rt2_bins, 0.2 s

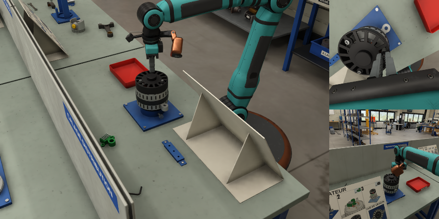R 473 32 188, 0 1 -100, -18 -98 -1, 9. Base. Camera 765 1186 894, -23 -76 -61, -96 29 -1

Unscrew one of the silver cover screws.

0 128 128 128 127 128 48 200 128 128 128
